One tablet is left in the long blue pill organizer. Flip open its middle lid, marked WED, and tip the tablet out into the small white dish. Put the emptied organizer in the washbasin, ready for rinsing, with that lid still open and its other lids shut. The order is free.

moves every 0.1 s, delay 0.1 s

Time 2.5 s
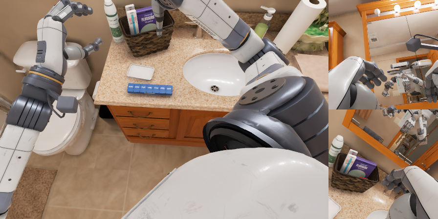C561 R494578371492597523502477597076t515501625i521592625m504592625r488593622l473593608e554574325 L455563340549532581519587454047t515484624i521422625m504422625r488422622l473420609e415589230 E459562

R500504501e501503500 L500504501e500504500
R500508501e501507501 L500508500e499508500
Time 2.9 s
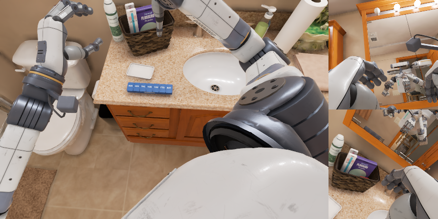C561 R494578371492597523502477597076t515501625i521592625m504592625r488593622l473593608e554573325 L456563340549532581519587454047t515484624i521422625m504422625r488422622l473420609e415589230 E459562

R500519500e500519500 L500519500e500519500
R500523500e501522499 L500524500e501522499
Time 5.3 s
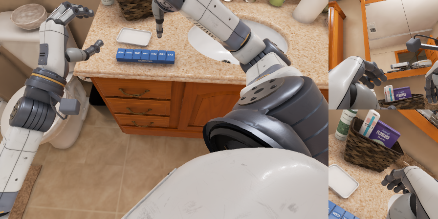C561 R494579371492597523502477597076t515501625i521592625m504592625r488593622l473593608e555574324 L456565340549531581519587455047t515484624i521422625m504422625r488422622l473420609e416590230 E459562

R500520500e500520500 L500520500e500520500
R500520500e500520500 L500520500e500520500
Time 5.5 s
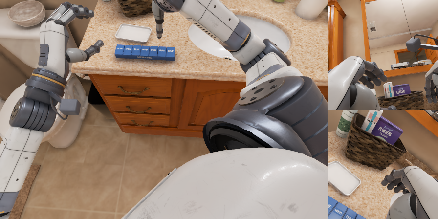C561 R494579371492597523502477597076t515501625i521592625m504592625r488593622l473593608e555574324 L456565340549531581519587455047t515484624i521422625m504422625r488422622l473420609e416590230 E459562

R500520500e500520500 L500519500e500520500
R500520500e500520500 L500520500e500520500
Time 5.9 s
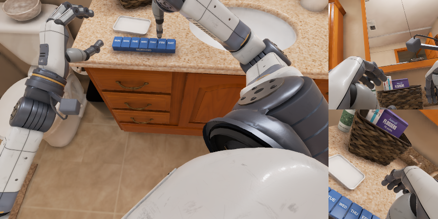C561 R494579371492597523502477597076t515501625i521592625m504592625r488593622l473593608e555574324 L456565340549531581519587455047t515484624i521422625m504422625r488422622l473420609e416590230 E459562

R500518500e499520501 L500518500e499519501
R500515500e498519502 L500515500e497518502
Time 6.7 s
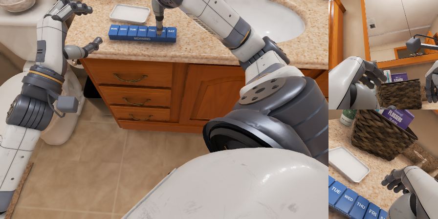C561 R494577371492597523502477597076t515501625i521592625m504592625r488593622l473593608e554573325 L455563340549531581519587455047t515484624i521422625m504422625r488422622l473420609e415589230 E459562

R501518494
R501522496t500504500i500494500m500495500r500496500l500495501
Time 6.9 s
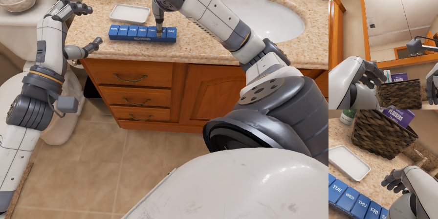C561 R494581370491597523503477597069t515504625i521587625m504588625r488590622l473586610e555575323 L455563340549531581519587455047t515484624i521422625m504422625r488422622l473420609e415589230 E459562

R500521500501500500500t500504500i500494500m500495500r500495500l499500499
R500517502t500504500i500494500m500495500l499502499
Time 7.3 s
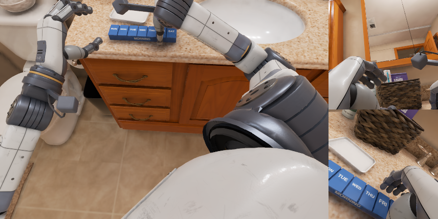C561 R494588371492597524503476597058t515509625i521580625m504582625r488585622l473582611e558577320 L455563340549531581519587455047t515484624i521422625m504422625r488422622l473420609e415589230 E459562

Rt500504500i500495500m500495500r500495500l499503498
Rt500504500i500495500m500495500r500495500l499508498
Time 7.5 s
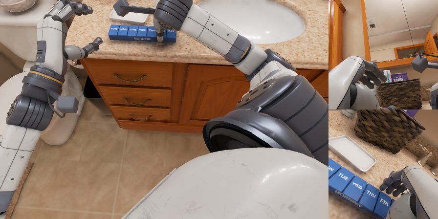C561 R494589371492597524503476597052t515511625i521577625m504579625r488581622l473582611e558577320 L455563340549531581519587455047t515484624i521422625m504422625r488422622l473420609e415589230 E459562

Rt500504500i500495500m500495500r500495500
Rt500505500i500495500m500495500r500495500
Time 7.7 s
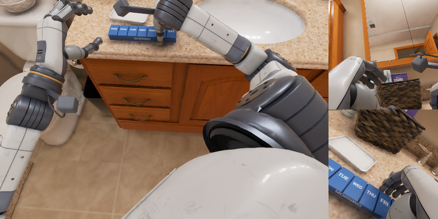C561 R494589371492597524503476597047t515513625i521575625m504576625r488578622l473588610e558577320 L455563340549531581519587455047t515484624i521422625m504422625r488422622l473420609e415589230 E459562

Rt500504500i500496500m500495500r500495500
Rt500505500i500496500m500495500r500495500
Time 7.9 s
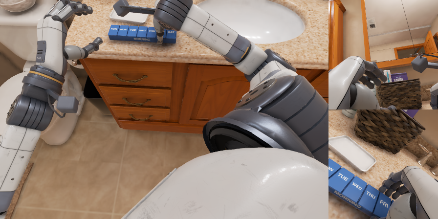C561 R494589371492597524503476597042t515515625i521572625m504573625r488575622l472590609e558577320 L455563340549531581519587455047t515484624i521422625m504422625r488422622l473420609e415589230 E459562

Rt500499500i500501500m500495500r500494500
Rt500501500i500499500m499500500r500493500
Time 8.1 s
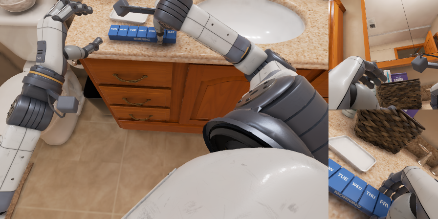C561 R494589371492597524503476597041t515515625i521572626m504571626r488571622l472590609e558577320 L455563340549531581519587455047t515484624i521422625m504422625r488422622l473420609e415589230 E459562

Rt501512498i500494499m500498499
Rt502524495i500488497m500496498r500497499l500499500
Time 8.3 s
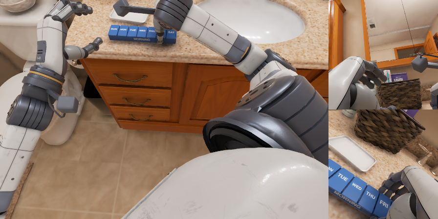C561 R494589371491597524503476597041t515515625i521571625m504571625r488569622l472590609e558577320 L456563340549531581519587455047t515484624i521422625m504422625r488422622l473420609e415589230 E459562

Rt502531492i499485496m501493497r500495499
Rr500495498l500499500
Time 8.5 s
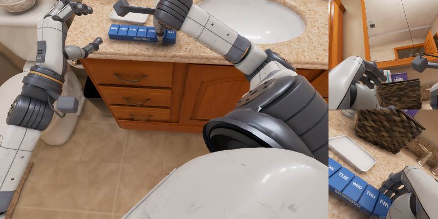C561 R494589371492597524503476597038t516518624i521571625m504570625r487569622l472589609e558577320 L456563340549531581519587455047t515484624i521422625m504422625r488422622l473420609e415589230 E459562

Ri500484496m500492498l500498501
Ri500484496
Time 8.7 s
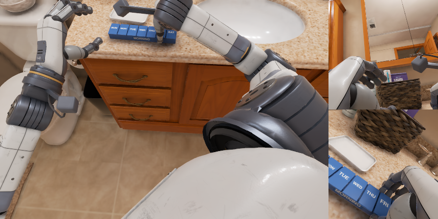C561 R494589371492597524503476597037t516518624i521571625m504570625r487569622l472589609e558577320 L456563340549531581519587455047t515484624i521422625m504422625r488422622l473420609e415589230 E459562

Rr501496499
Rl500501500 E500498
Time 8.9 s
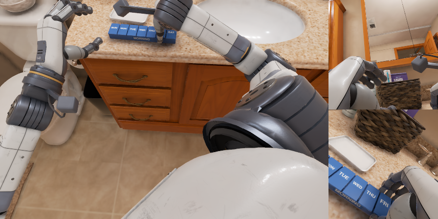C561 R494589371492597524503476597037t516518624i521571625m504570625r487569621l472587610e558577320 L456563340549531581519587455047t515484624i521422625m504422625r488422622l473420609e415589230 E459562

E500481
E500453
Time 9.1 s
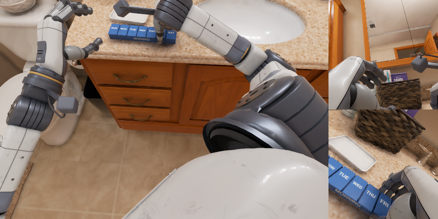C560 R494589370492597524503476597037t516518624i521571625m504570625r488569622l472588610e558578320 L456563340549531581519587455047t515484624i521422625m504422625r488422622l473420609e415589230 E459561

E500425
E500412
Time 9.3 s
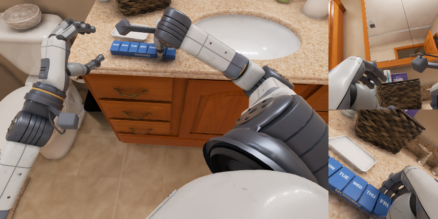C552 R494591368492597524503476597037t516518624i521571625m504570625r488569622l472588610e558580317 L456565338549531581519587455047t515484624i521422625m504422625r488422622l473420609e415591227 E459553

E500421
Rt500528493 E500449
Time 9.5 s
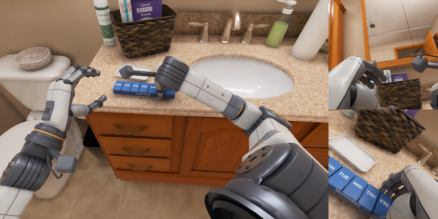C541 R494594365492597524503476597037t516518624i521571625m504570625r488569622l472588610e558583314 L456568335549531581519587455047t515484624i521422625m504422625r488422622l473420609e415595225 E459542

hold
hold
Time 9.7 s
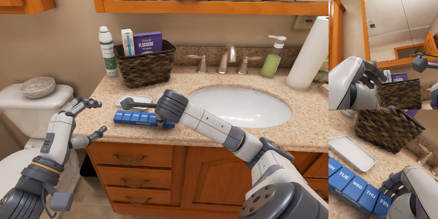C537 R494596364492597524503476597037t516518624i521571625m504570625r488569622l472588610e558585313 L456570334549531581519587455047t515484624i521422625m504422625r488422622l473420609e415596224 E459538

hold
hold
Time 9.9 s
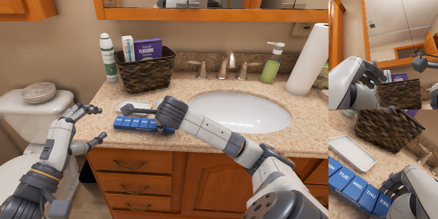C536 R494596364492597524504476597037t516518624i521571625m504570625r488569622l472588610e558585313 L456570334549531581519587455047t515484624i521422625m504422625r488422622l473420609e415596224 E459537

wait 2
R499491500 L506501506
R498481499499498500500 L514502513
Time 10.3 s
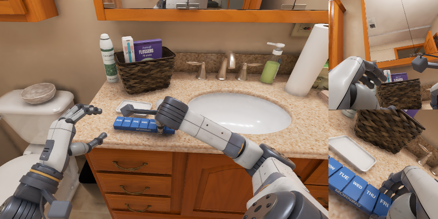C536 R494596364492597524504476597037t516518624i521571625m504570625r488569622l472588610e557584314 L456570334549531581519587455047t515484624i521422625m504422625r488422622l473420609e416597225 E459537

R495473498499495500500t499529493 L521503520
R492469497499493500500 L524503523
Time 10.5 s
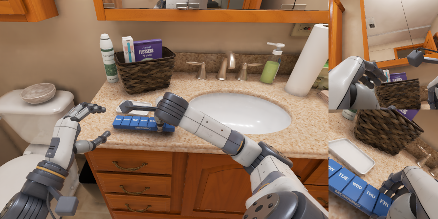C536 R494591364491597523501477597037t516518624i521571625m504570625r488569622l472588610e556583316 L460571337549531581519587455047t515484624i521422625m504422625r488422622l473420609e420598229 E459537

R489470496499492500500 L524504523
R488474495498490500500 L523504521
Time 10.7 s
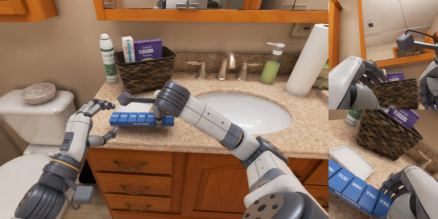C536 R492584363490597522496478597037t515518624i521571625m504570625r488569622l472588610e553581319 L465571343549531581519587455047t515484624i521422625m504422625r488422622l473420609e425598234 E459537

R490481496498491500500 L518503517499500500500
R492487497499494500500 L513501512
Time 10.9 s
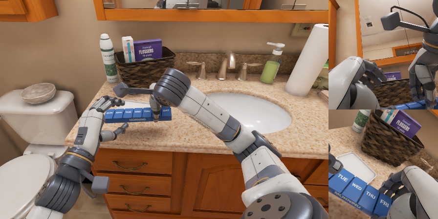C536 R489579362489597520489479597037t514518624i521571625m504570625r488569622l472588610e550579321 L470572347549532581519587455047t515484624i521422625m504422625r488422622l473420609e429598238 E459537

R496493498500497500500 L506500506
hold
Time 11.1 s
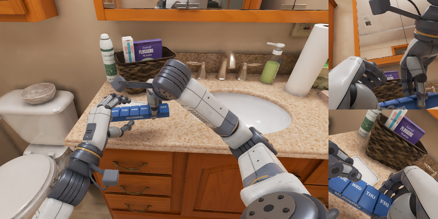C536 R487576361488598519485480597037t514518624i521571625m504570625r488569622l472588610e549578321 L472573349549532581519587454047t515484624i521422625m504422625r488422622l473420609e430598240 E459537

hold
L500500499
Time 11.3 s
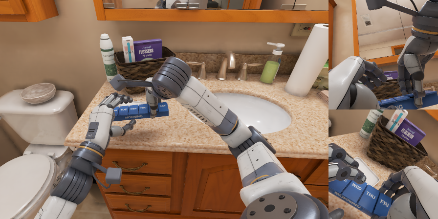C536 R487576361488597519485479597037t514518624i521571625m504570625r488569622l472588610e549578321 L472573349549532581519587454047t515484624i521422625m504422625r488422622l473420609e430598240 E459537

L500501501
L499502507501498500500
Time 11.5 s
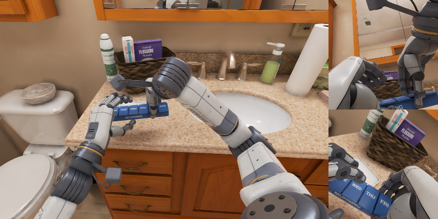C536 R487576361488597519485479597037t514518624i521571625m504570625r488569622l472588610e549578321 L472573349549532581519587454047t515484624i521422625m504422625r488422622l473420609e430598240 E459537

L498503513502497499500
L498500512502498499500
